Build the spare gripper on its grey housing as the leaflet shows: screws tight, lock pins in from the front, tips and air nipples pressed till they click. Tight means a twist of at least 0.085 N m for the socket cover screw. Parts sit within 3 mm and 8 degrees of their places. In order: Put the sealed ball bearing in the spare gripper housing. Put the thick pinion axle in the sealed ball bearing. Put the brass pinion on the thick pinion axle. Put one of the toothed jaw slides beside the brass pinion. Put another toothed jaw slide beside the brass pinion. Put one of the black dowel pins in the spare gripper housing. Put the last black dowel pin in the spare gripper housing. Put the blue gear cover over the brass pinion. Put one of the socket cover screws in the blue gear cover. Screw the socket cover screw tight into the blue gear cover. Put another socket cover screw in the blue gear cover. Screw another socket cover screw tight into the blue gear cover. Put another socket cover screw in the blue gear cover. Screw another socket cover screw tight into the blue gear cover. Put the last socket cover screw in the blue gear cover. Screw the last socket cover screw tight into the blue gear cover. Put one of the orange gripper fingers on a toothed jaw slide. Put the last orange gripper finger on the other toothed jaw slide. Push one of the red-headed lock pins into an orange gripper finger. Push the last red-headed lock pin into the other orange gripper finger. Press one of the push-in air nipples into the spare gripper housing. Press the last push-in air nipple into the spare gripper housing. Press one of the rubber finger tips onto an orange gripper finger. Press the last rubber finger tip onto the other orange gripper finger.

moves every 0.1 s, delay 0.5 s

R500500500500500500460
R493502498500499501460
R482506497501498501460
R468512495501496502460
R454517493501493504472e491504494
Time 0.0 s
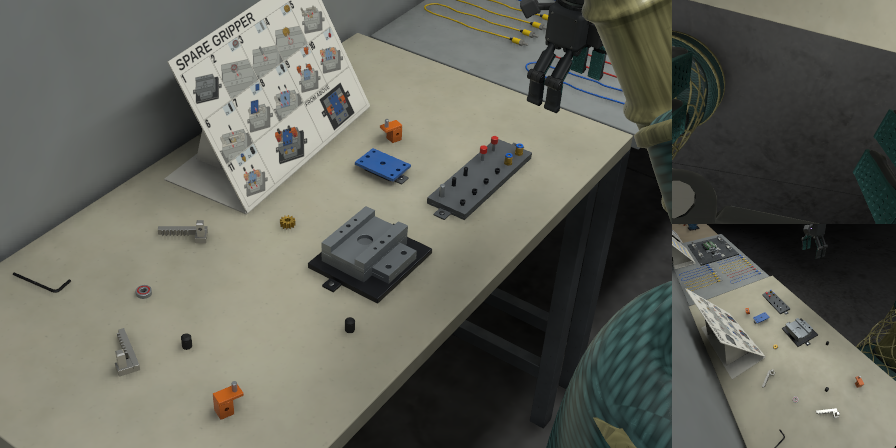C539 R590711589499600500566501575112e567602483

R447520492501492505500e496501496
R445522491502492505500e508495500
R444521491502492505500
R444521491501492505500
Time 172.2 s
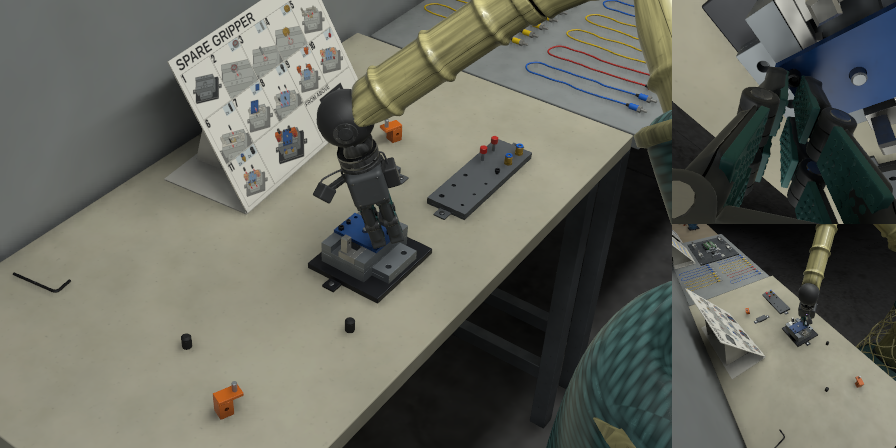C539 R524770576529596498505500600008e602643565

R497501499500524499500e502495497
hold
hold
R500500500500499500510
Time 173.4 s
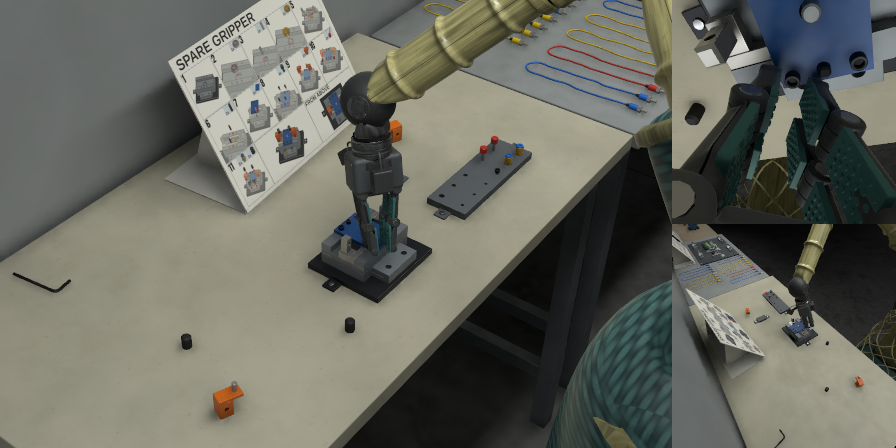C539 R521770573509596472596500529017e604639562

R501501508501441500500e495504502
R501500507500441500500e499503502
R500500506500441500500e503502502
R498501507501441500500e507501502
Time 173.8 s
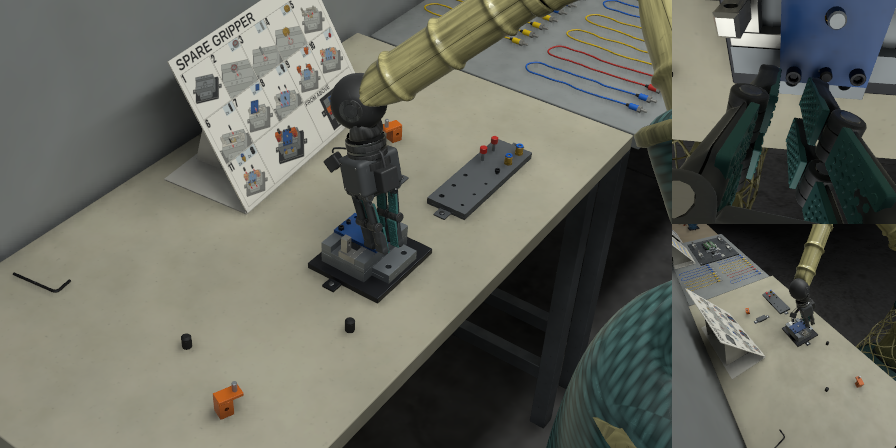C539 R523770573520595478573501569017e603640563

R496501506501442500500e512501503
R495500505500442500500e518502505
R495499504500442500500e523503506
R494500503500441500500e529506508
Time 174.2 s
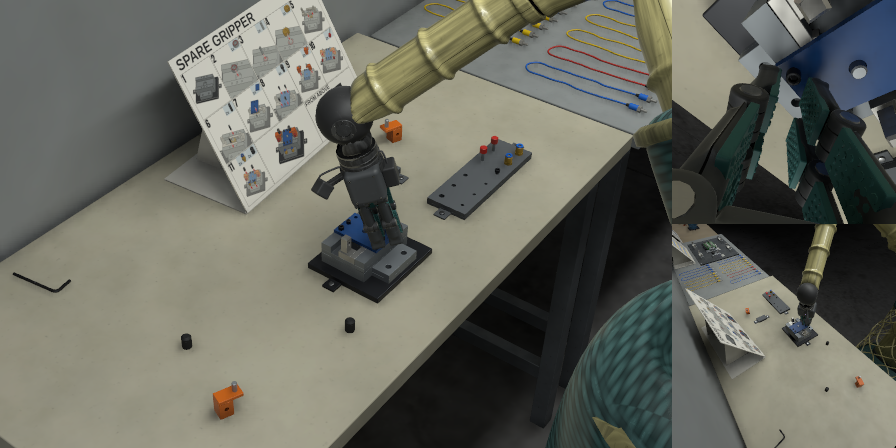C539 R524770577529596502491500600017e602643565

R493501501500443500500e532510510
R493501500500446501483e532512510
R495501499500463501500e524510508
R499501498500485501500
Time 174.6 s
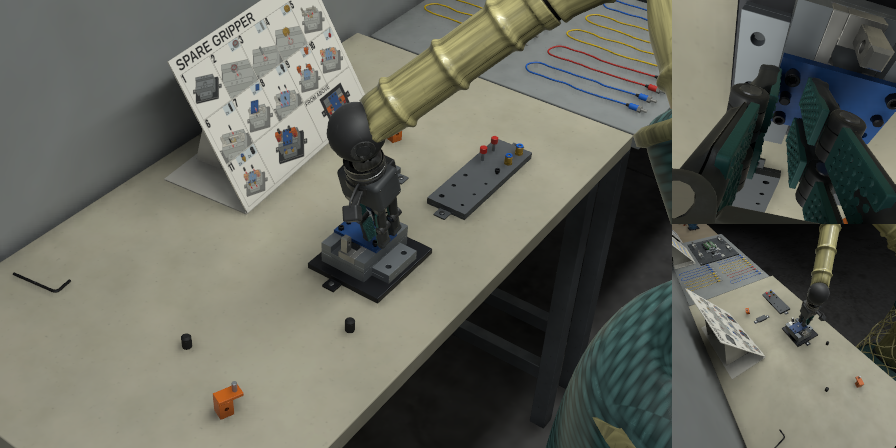C539 R522770579519596522424500565017e607643566

R500500499
hold
R502501500499517500500
R505501500499539500500e475491493
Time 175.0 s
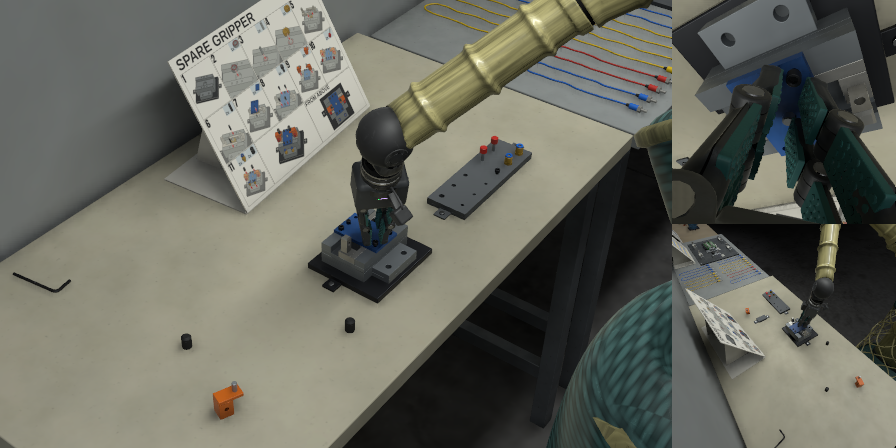C539 R519770580494595529403501477009e620647570

R507500499500552499500e469490491
R507500497501556499500e468491491
R507500496501558500500e470494491
R506500494501559500500e475496493
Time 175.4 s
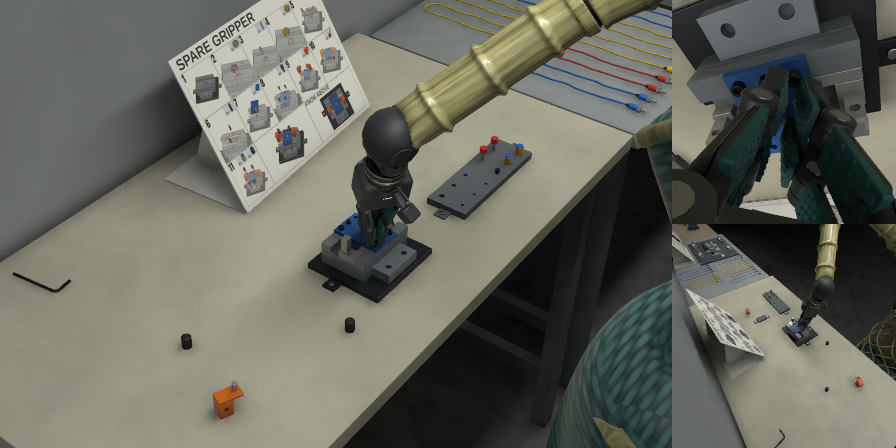C539 R519770580492595529404500474008e623648571

R505500493501559500500e480498495
R503500492501559500500e485498496
R502500492500559500500e490499497
R500500492500558500500e495499498
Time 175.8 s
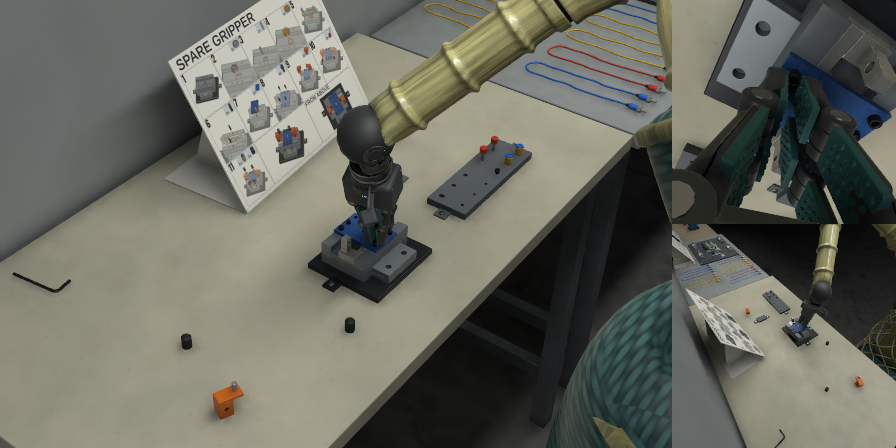C539 R521770580512596527408500539008e612645568

R498500492501557499500e499498498
R496500493501558499500e502496497
R495500494501558500500e505493496
R494500495501559500500e508490495
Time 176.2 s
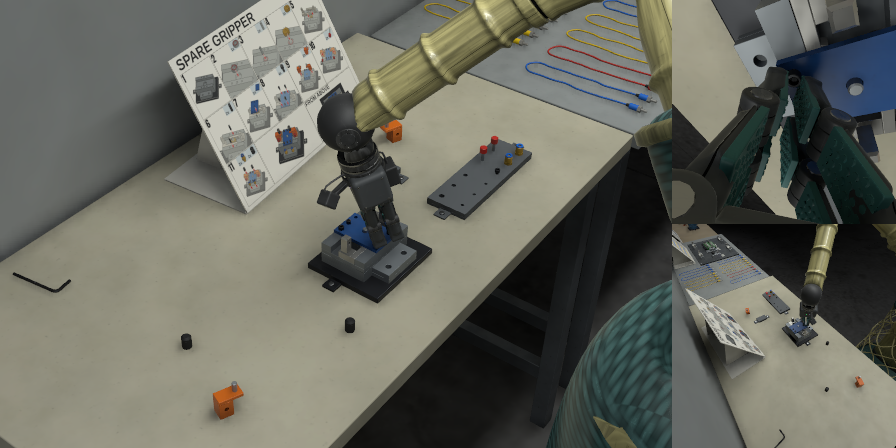C539 R524770577529596504486500599008e603643566

R495500497500545500500
R497500499500521500500
R499500500
hold
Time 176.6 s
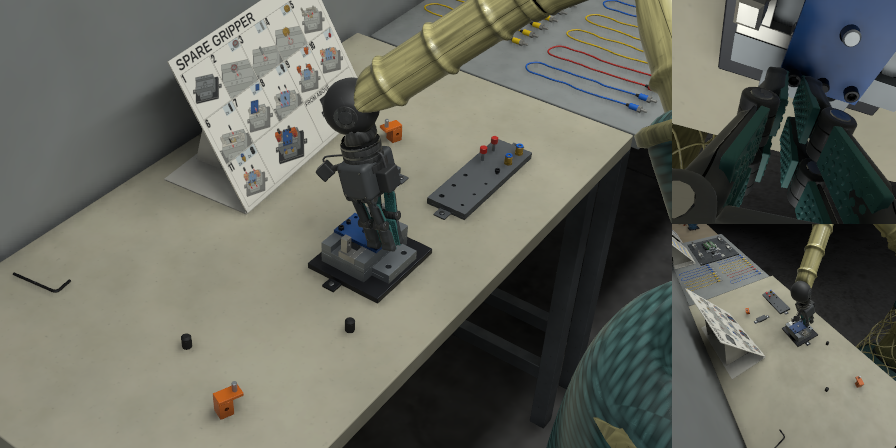C539 R523770574522596480568500573008e603643565

hold
R500500500501500500510
R500500500500500500509
hold
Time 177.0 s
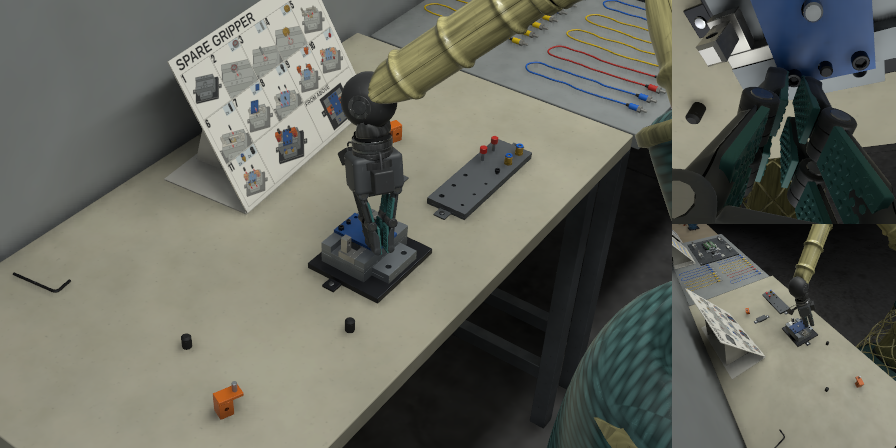C539 R521770572508596472596500529008e606640563

hold
R501499500501486500500
R504497501501462500500
R505497503500447500500e494509505
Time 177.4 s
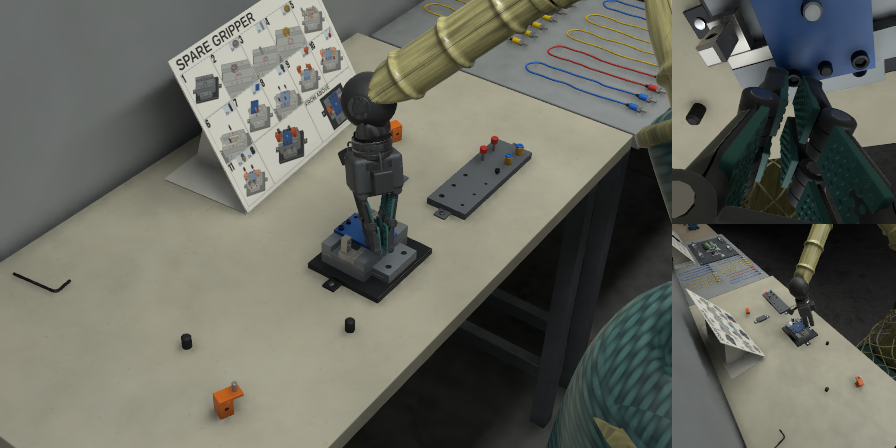C539 R521770572508596472596500529008e605639563

R504498505500443499500e495509505
R503500508500441500500e494506503
R502500507500441500500e497503502
R501500506501441500500e501502502
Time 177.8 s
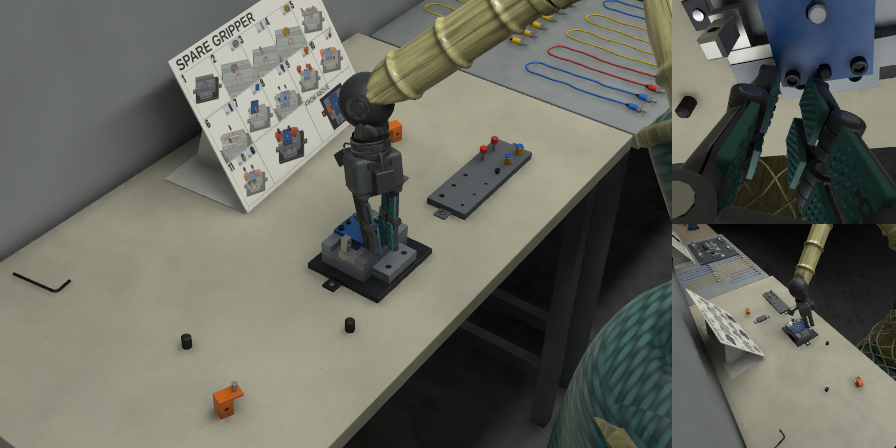C539 R522770573513596474589500545017e605640563

R499501507501442500500e505501502
R497501507500441500500e510502503
R496501506500442500500e516502504
R494500504500442500500e521503505
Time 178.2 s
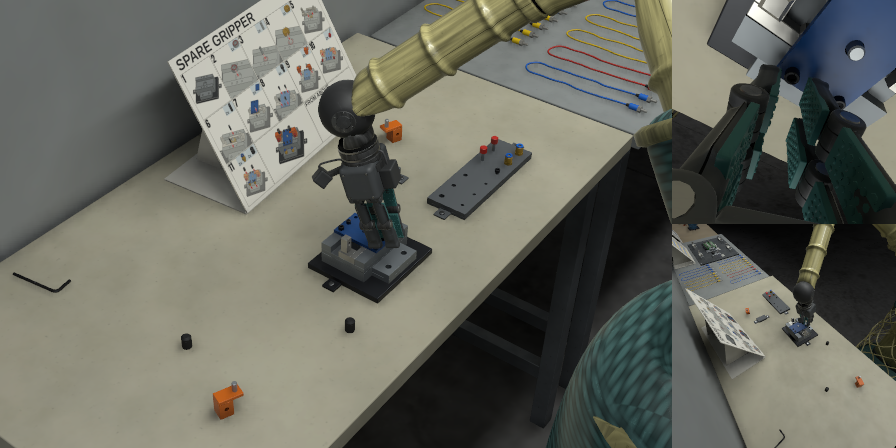C539 R524770576528596493522501598017e603643565

R493499503500442500500e526505507
R493500502500443501500e531508509
R493501500500445501500e533511510
R495501499500455501483e528511509
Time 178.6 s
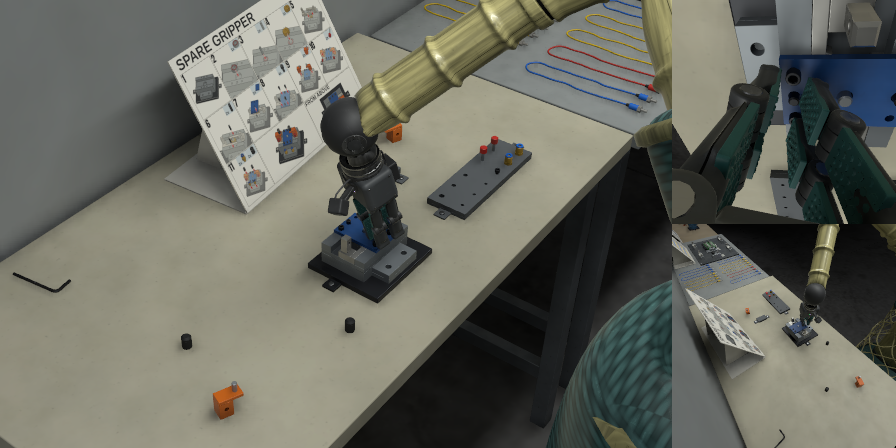C539 R523770579523596518438500578017e605644566

R497500499500476501500e516507505
R499500499
R500500499500500500500
R501500499500509500500
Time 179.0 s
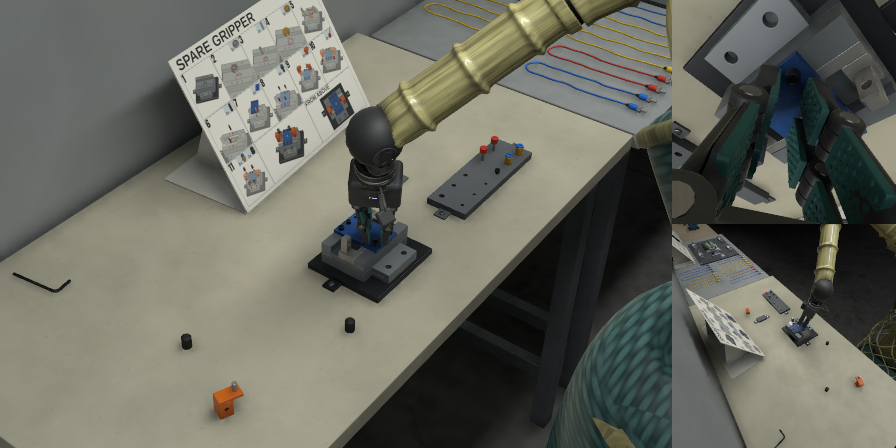C539 R520770580501596529400501501017e616646569

R504500500500530500500e482493495
R506500499500547500500e473491493
R507500498500555500500e469491491
R507500497500558500500e470493491
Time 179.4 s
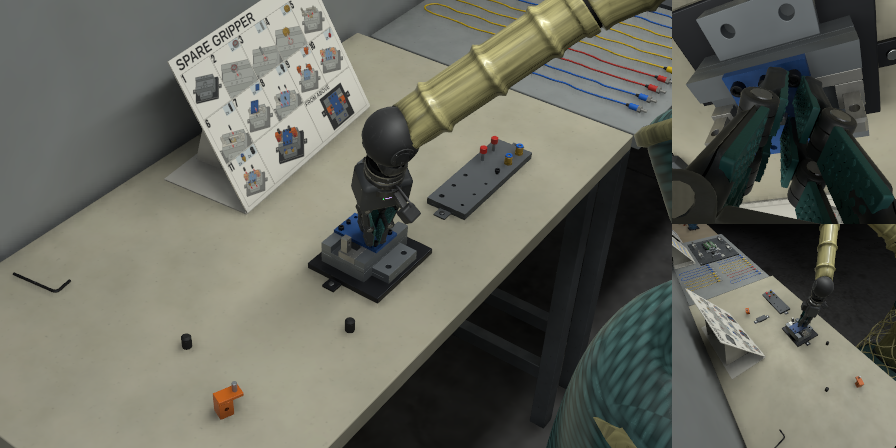C539 R519770580491596528405500470008e623649572

R507500495501559500500e473495492
R505500494501558500500e478497494
R504500493501559500500e483499496
R502500492500559500500e488499497
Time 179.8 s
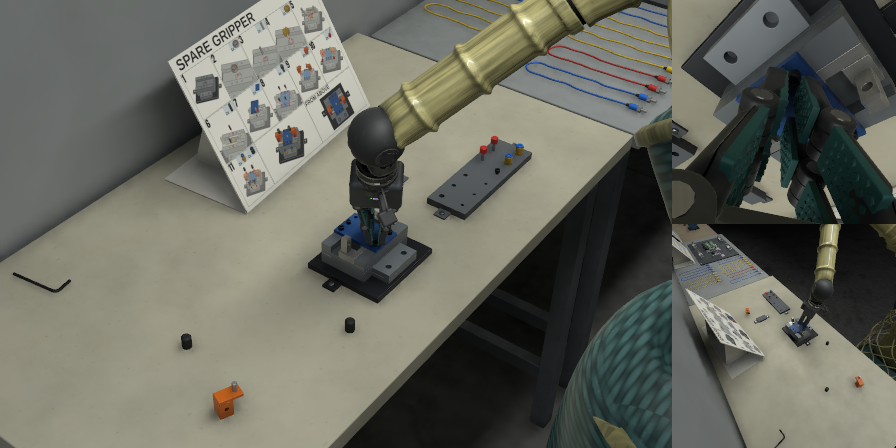C539 R520770580503596529401500510008e617647570

R501500492500558500500e493499498
R499500492501557499500e498499499
R497500493501558499500e502497498
R496500493501558500500e505494497
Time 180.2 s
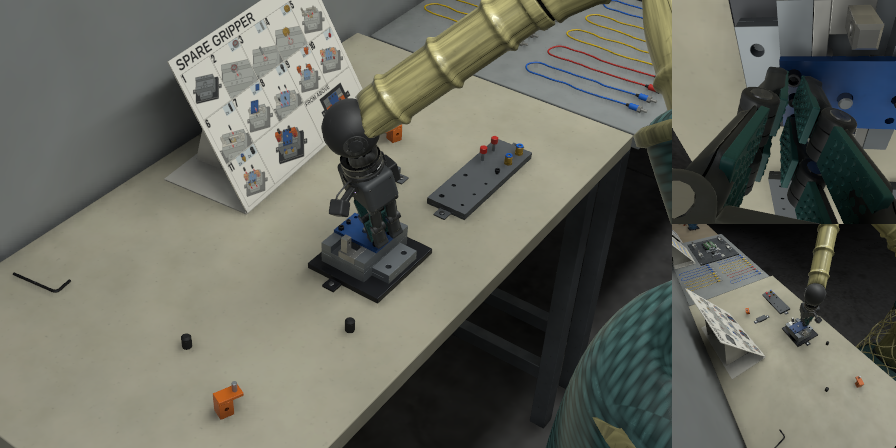C539 R523770579524596516445500584008e606644567

R494500495501558500500e508491496
R494500496500553500500e507490494
R496500499500531500500e504493495
R499500500501510499500e501497498
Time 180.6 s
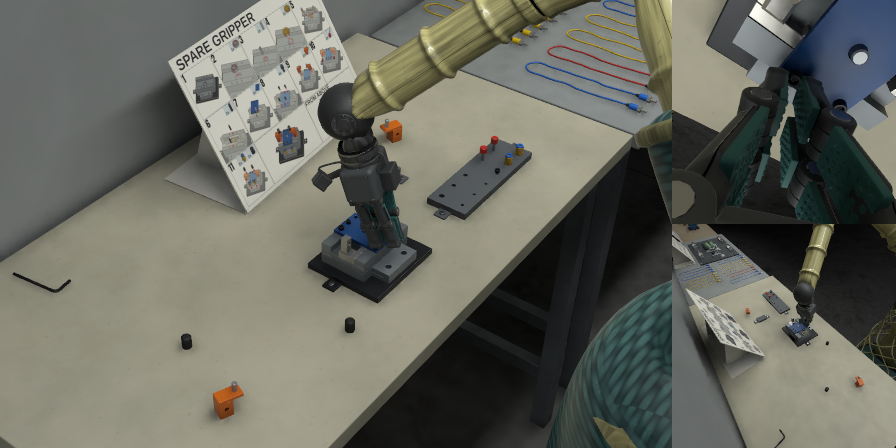C539 R523770575527596488542500591008e603644566

R499500500
R500500500500499500500
hold
hold
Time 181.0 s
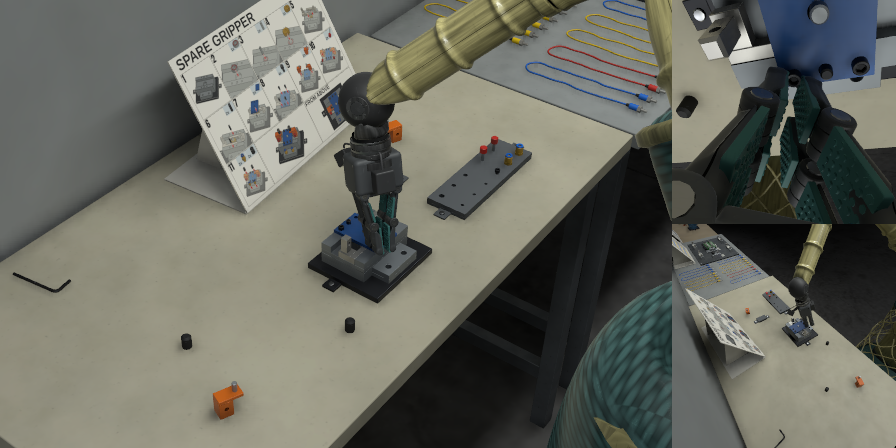C539 R521770573511596472593501538008e606641564

R500500500500500500510
R500500500500500500509
hold
hold
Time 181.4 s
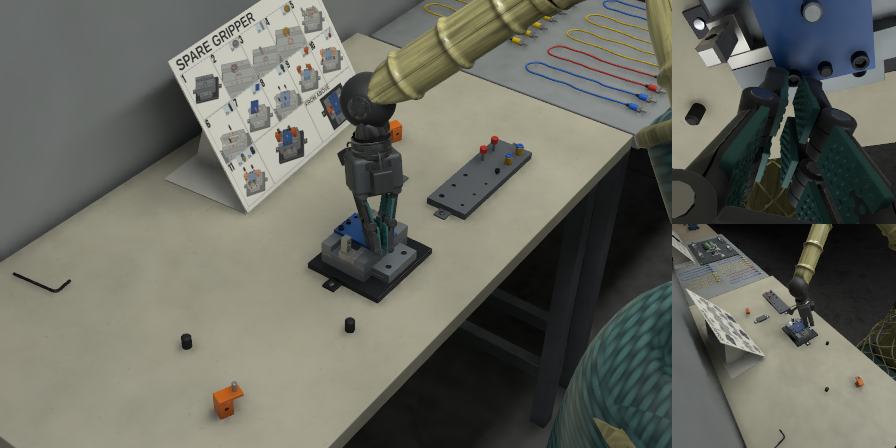C539 R521770572509596472596500530008e606640564

R500499500500494500500
R503497501500473500500
R505497502500452500500
R505498504501442500500e492507504
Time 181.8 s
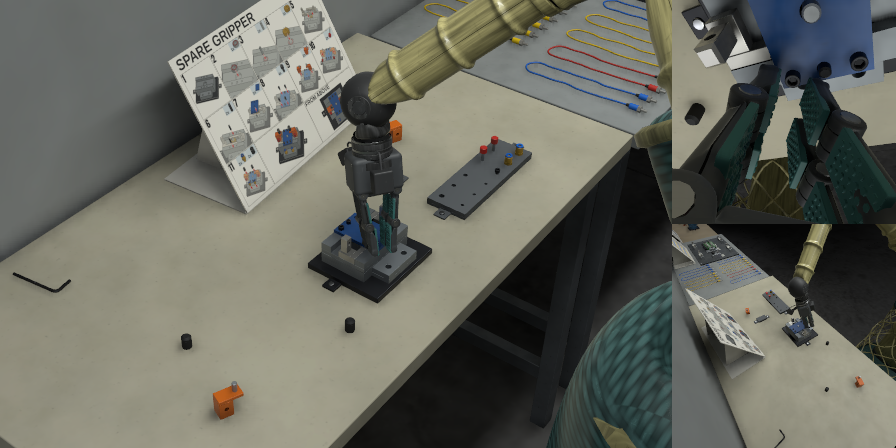C539 R521771573509596472596500529017e606641564

R503499507501441500500e494507504
R501501509500441500500e496505502
R501501507500442500500e499503501
R500500506500442500500e504501502
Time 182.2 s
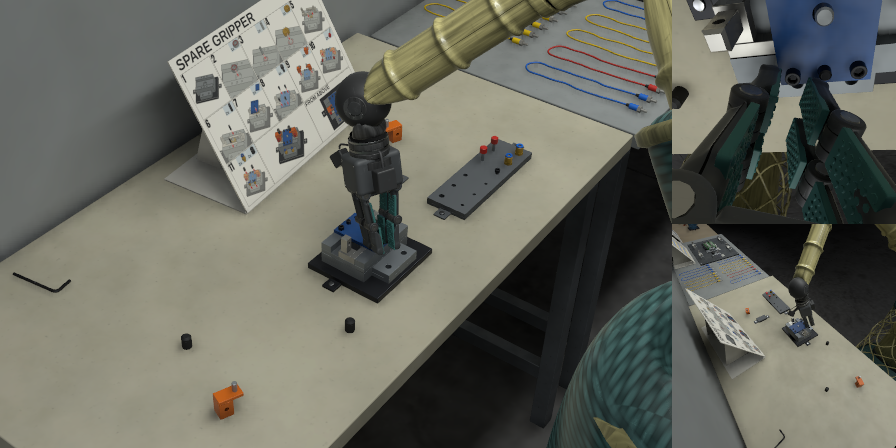C539 R522770573513596474589500546017e606641565

R498501506500441500500e508501503
R496502506501441500500e513502503
R495501505501442500500e519502504
R495499504500442500500e524504506
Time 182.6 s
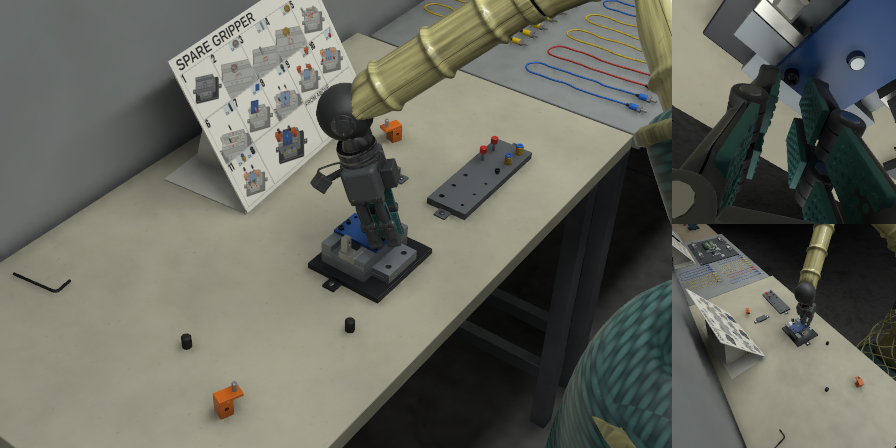C539 R524770576529596497509500600017e603644566

R493499502500443500500e529506508
R493501501500445501500e531510509
R494502500500449501483e531512510
R496501499500467500500e521509507
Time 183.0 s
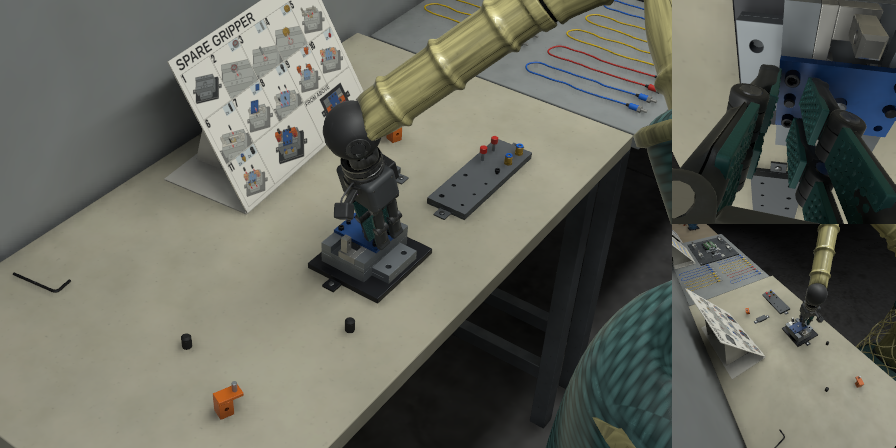C539 R523770579523596519436500577017e607645567

hold
R500500499500499500500
R500500499500503500500
R503501500500521500500
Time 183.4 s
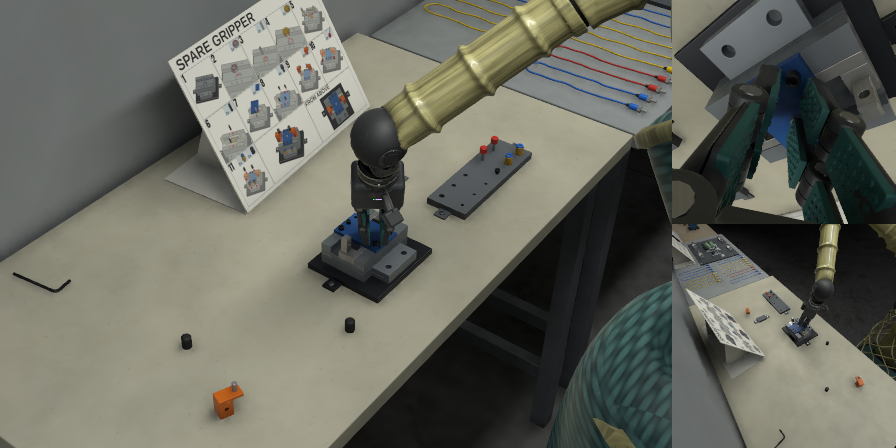C539 R519771580498595530401501490017e618648571

R505501500500541500500e477491494
R507501499500551500500e472492493
R507501498500554500500e471492492
R507501496500555500500e473494493
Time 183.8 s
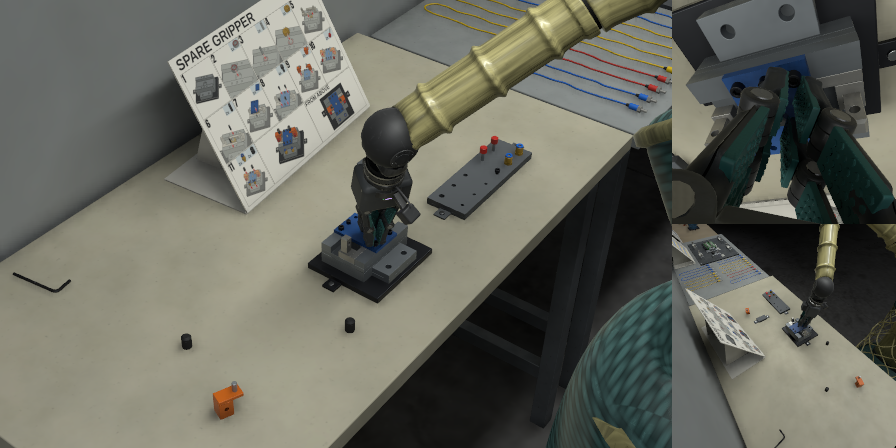C539 R519771580492595529405501470008e624650572

R506500495501556500500e477496494
R505500494501556500500e481498495
R504500493501555500500e485499496
R502501492501555500500e490499497
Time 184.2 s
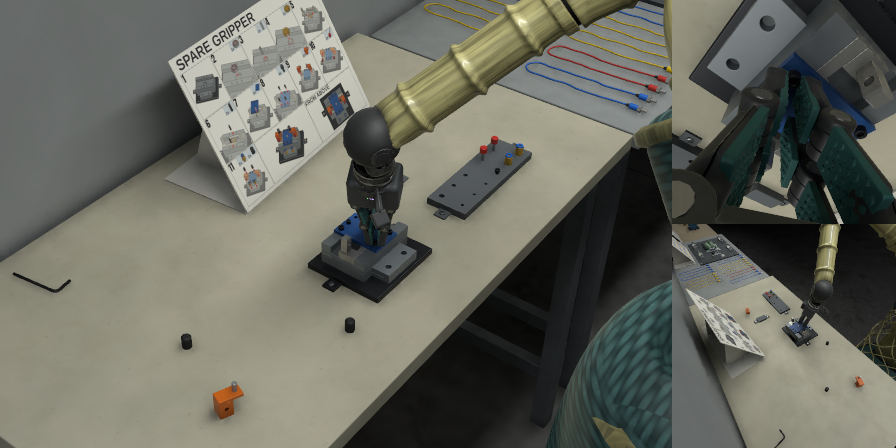C539 R521771580507596529402500521008e615647570

R500500492501554499500e494499498
R500500495500536499500
R500500498500514500500
hold
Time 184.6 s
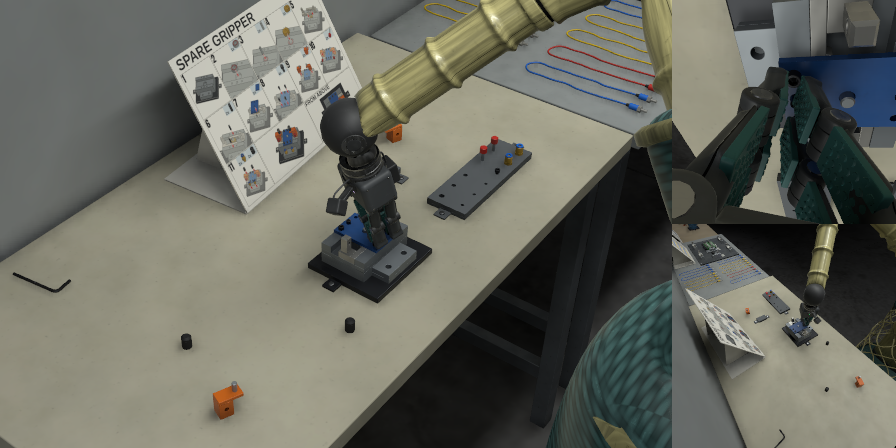C539 R523771578527596511460500592008e606645567

hold
R500500500500499500510
R500500500500499500509
hold
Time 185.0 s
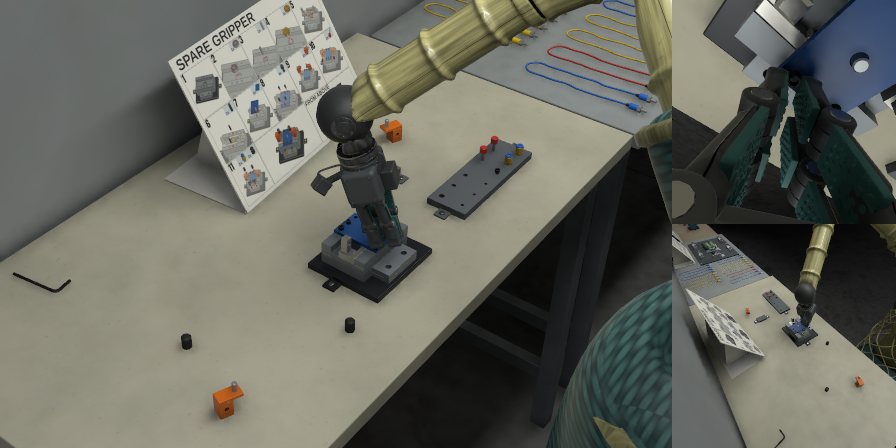C539 R524771576529596494520500598008e603645567

R500501500
R500500501500492500500
R500500504500470500500
R500499506500452500500e503501501
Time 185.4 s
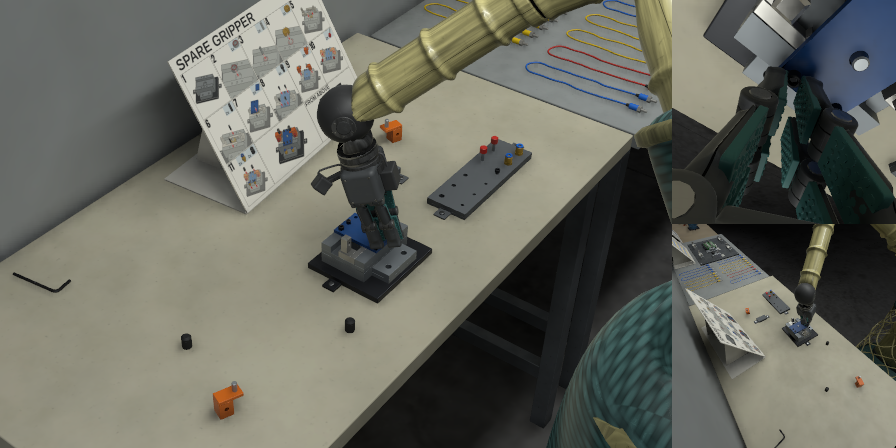C539 R524771575528596493522500597009e603645567

R499499506501446500500e508502503
R497499506501445500500e512501503
R495499505500446500500e515501504
R494500504500446500500e520503505
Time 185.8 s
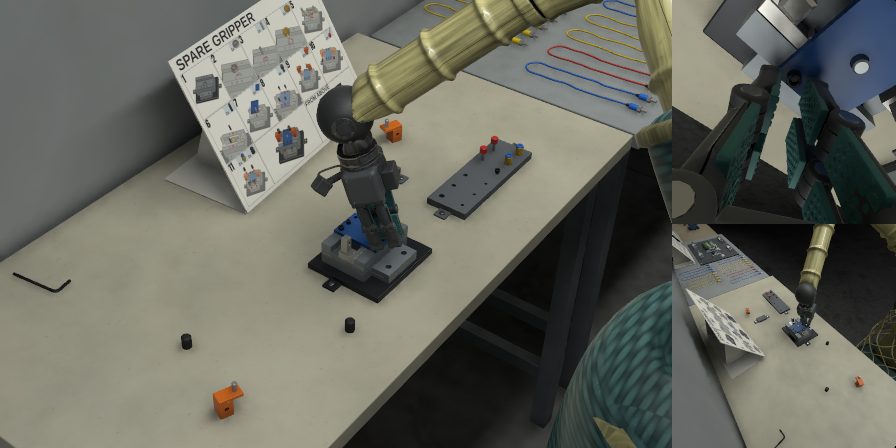C539 R524770576529596497511500599016e603645567

R494500503500445500500e525505506
R494500502500446500500e529508508
R494501501500447501500e531510509
R495501499500455501483e528511508
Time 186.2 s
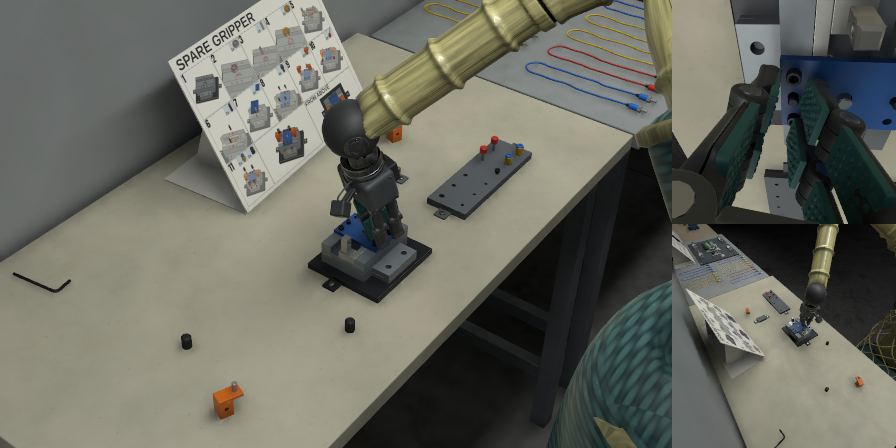C539 R523770579522596519435500576017e607645567

R497501498500474500500e517507505
R498501500
hold
R501501500500507500500
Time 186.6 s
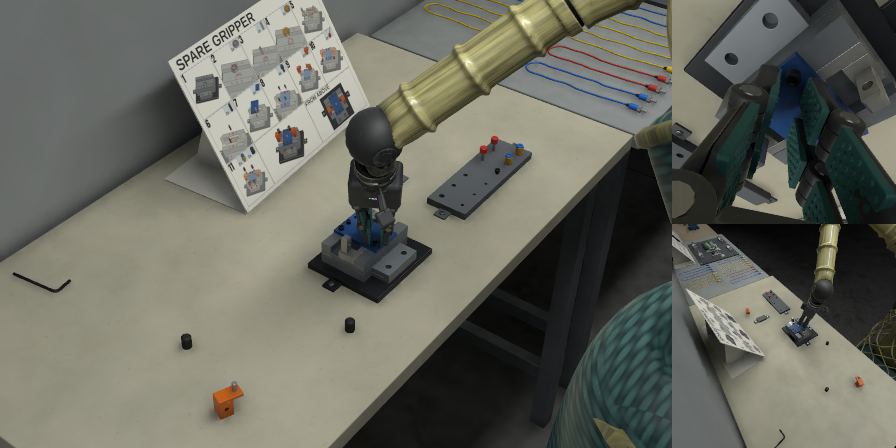C539 R520770580502596529400501503017e617648570

R503501501500527500500e484494496
R506501500500546500500
R507501499501554500500e470490492
R507501498501555500500e472494493
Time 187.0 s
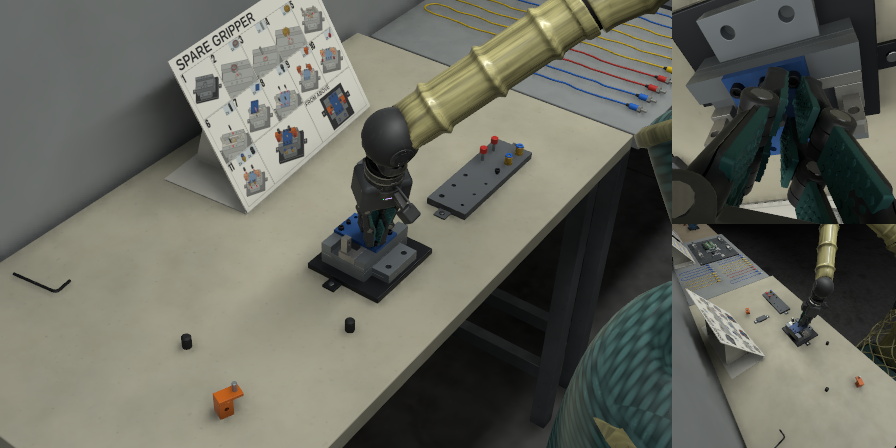C539 R519771580492596528405501470008e624651573

R507501496501556500500e473495493
R506501495501556500500e478497495
R505501494501555499500e482498496
R503501493501555499500e486499497
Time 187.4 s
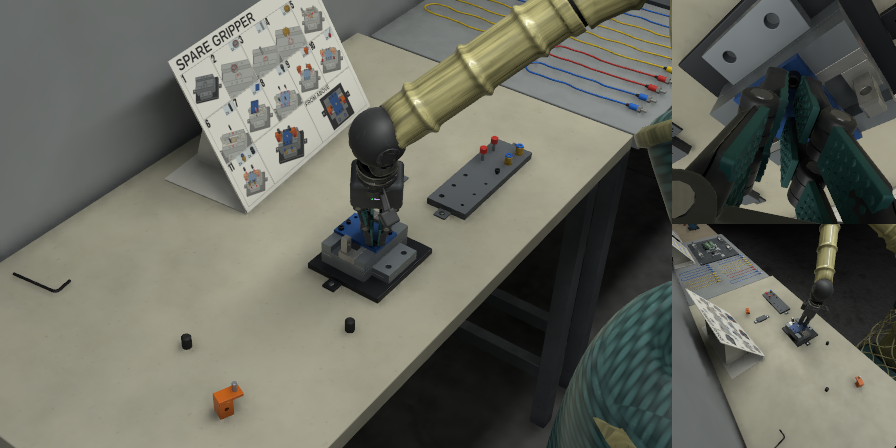C539 R521771580505596528401500517008e618648571

R502501493501556500500e491499497
R501501493501550500510e496499498
R500500496501530499509
R500500499
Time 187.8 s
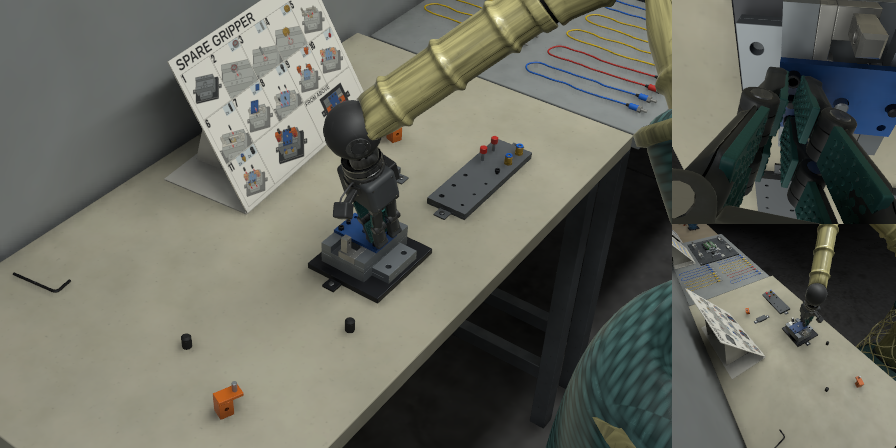C539 R523771578524596515446500584008e608646568

hold
R501501500500495500500
R501500503500475500500
R500499506500455500500e505501502
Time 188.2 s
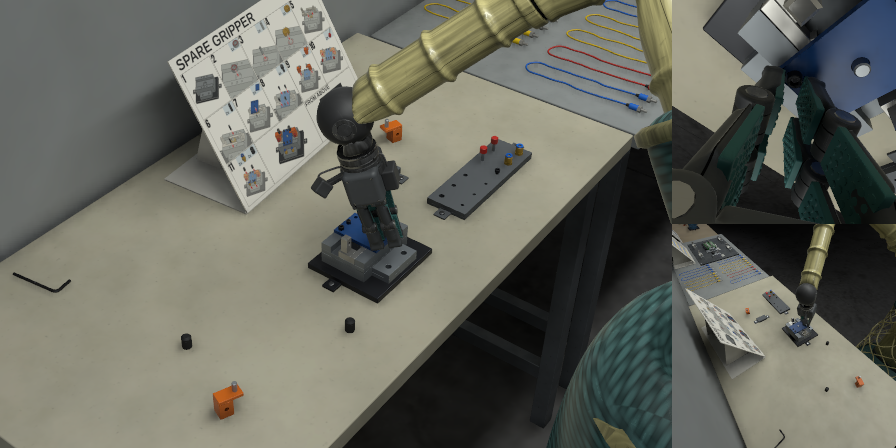C539 R524771576529596496513500599012e604646567

R499499507500446500500e508502503
R497499506500445500500e510501503
R496499505500446500500e514501503
R495499504500446500500e519503504
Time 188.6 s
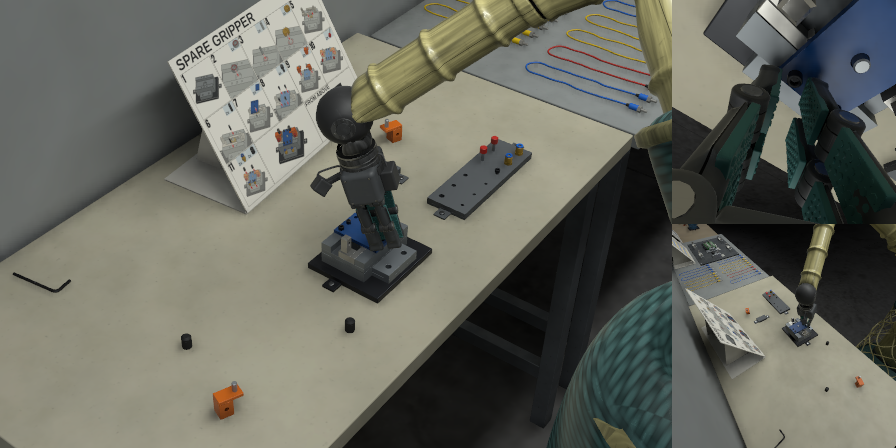C539 R524771576529596496514500599016e604645567

R494499503500446500500e524505506
R493500502500445500500e527507508
R493501501500447501500e529510509
R494502499500452501483e530512509
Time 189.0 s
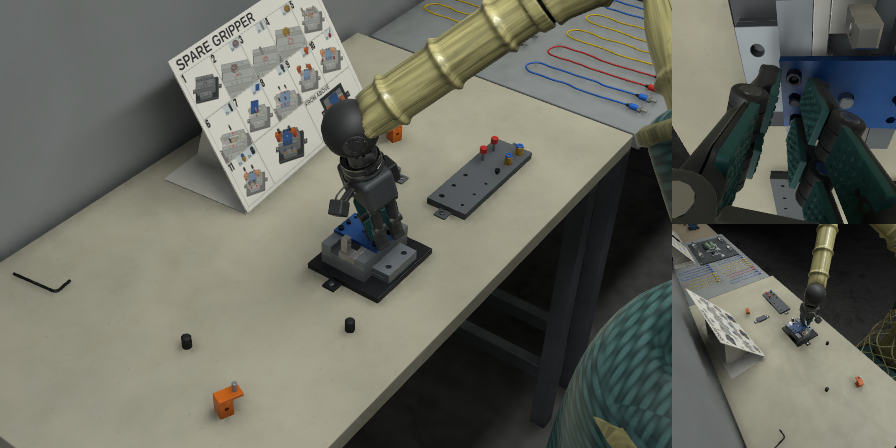C539 R523770579523596518438500578017e607646568

R497501499500470500500
hold
R499501500500499500500
R500501500500504500500
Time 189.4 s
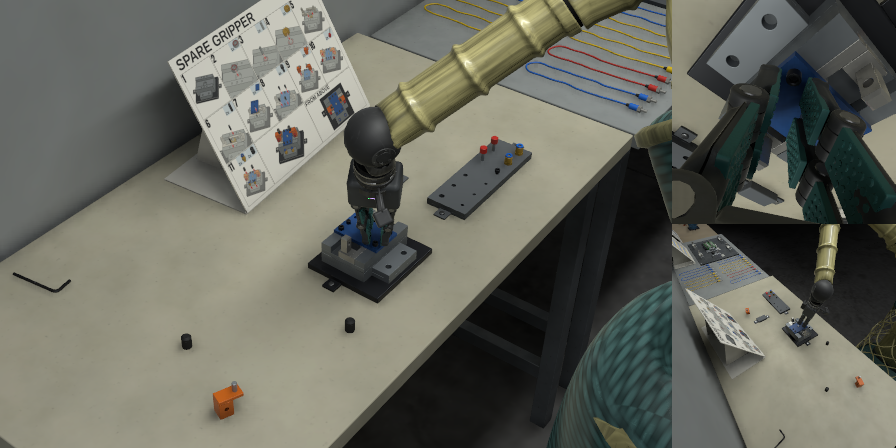C539 R521770580506596529401501517017e616648571

R503501501500523500500e487495497
R506501501500543500500
R507501500500552500500e471491492
R507501498501555500500e471493493
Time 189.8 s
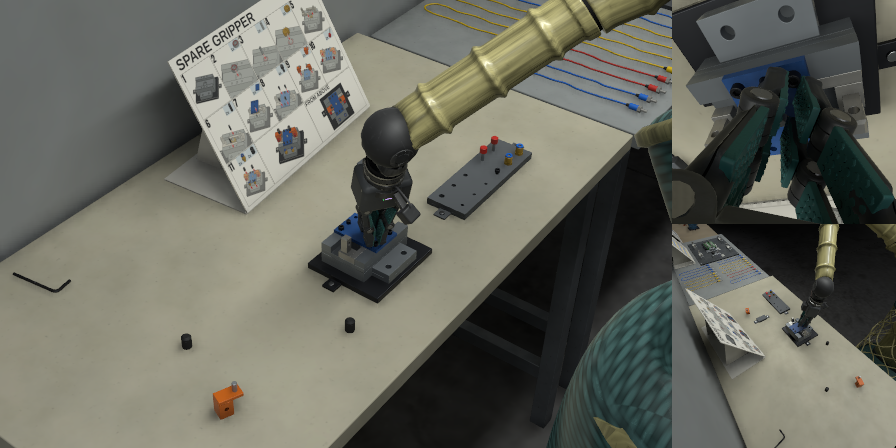C539 R519771580492596528405501470008e624651573

R507501497501555500500e474495494
R506501495501556500500e478496494
R505500494501555499500e482498495
R504500493501556499500e486499497
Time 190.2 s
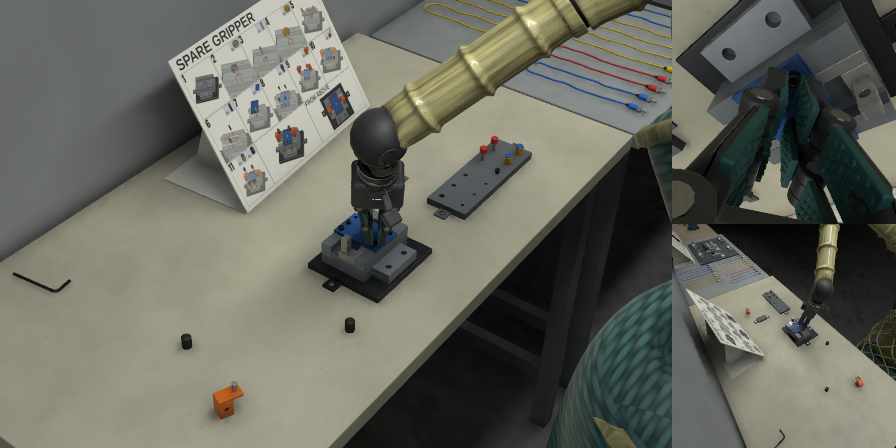C539 R520771580504596529401500513008e619649571

R503501493501555500500e490499498
R501501493501553500500e495498498
R500500495501534499500e497499499
R500500498500513499500e498500499
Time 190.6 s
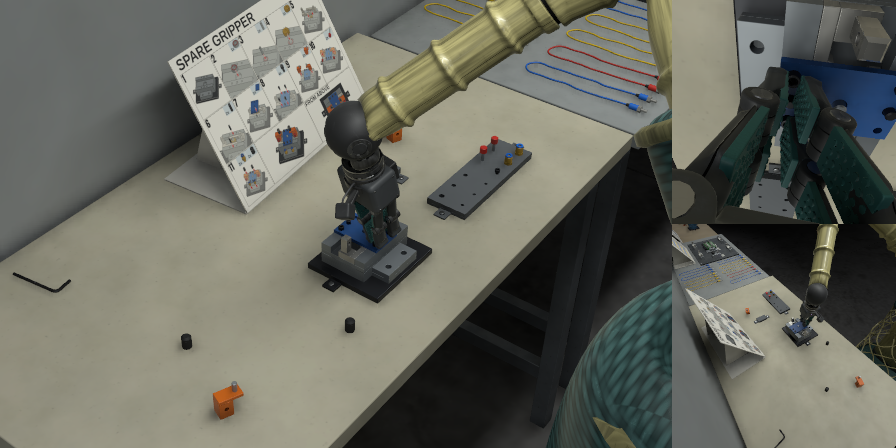C539 R523771578524596516443500582008e608647569

hold
hold
R500500500500500500510
R500500500500500500509
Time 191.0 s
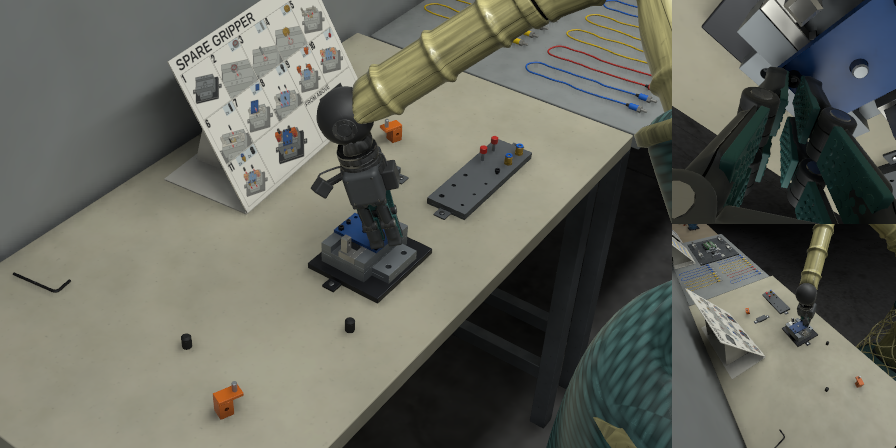C539 R524771576528596496511500599008e605646568

hold
R501501500
R501501500500497500500
R501500502500479500500
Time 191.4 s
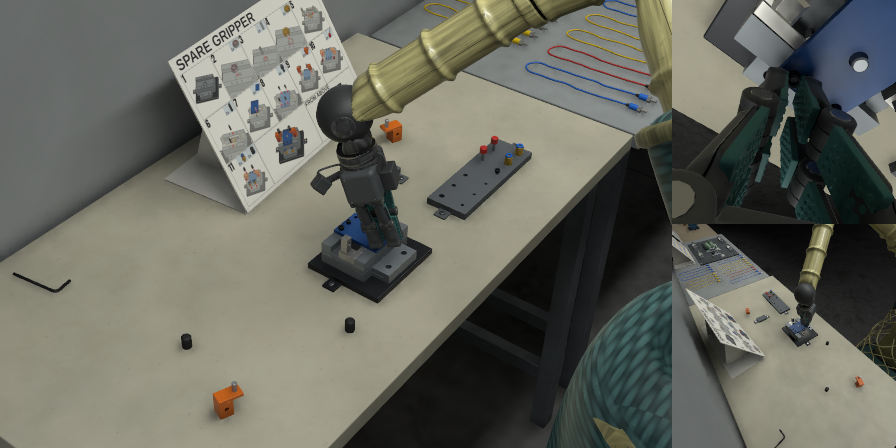C539 R524771575529596493522500597008e604646568

R500499505501458500500e502500501
R498499506501448500500e506501502
R498499506500445500500e509501502
R497499506500445500500e514501503
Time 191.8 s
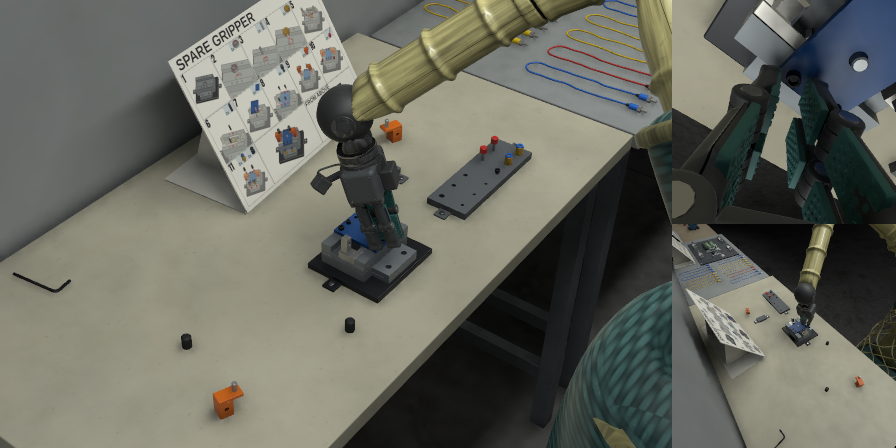C539 R524771576528596493522500598016e604646568

R495499505500445500500e518503505
R494500503500445500500e522505506
R493500502500446500500e527507507
R493500501500447501500e529509508
